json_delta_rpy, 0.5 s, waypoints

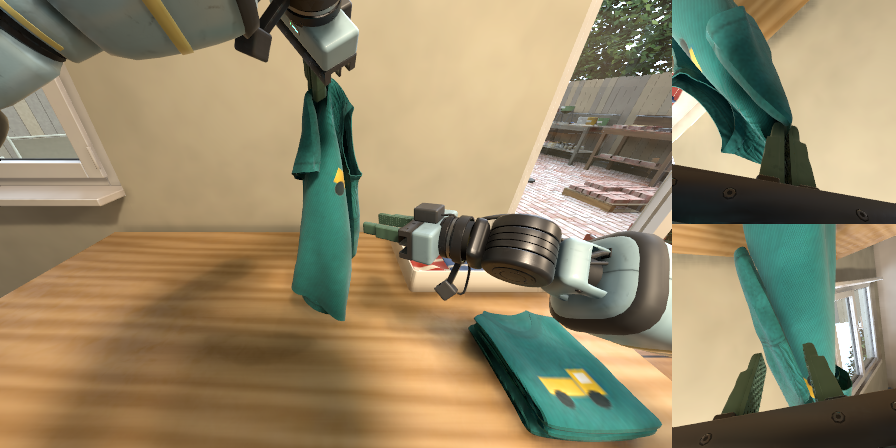R 595 -78 1080, 67 72 -17, -73 68 0, 40. L 640 30 1298, 79 4 -61, 47 59 65, 2. Base. Head 0 28. Camera 225 0 1277, 88 0 -47, 0 -100 0

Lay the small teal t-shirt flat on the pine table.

{"right": {"position": {"x": 45.8, "y": 40.9, "z": -5.2}, "rotation": {"roll": 0.1, "pitch": -0.6, "yaw": 1.3}}, "left": {"position": {"x": -0.3, "y": 0.1, "z": 0.1}, "rotation": {"roll": -0.1, "pitch": -0.1, "yaw": 0.1}, "grip": 0.00}}
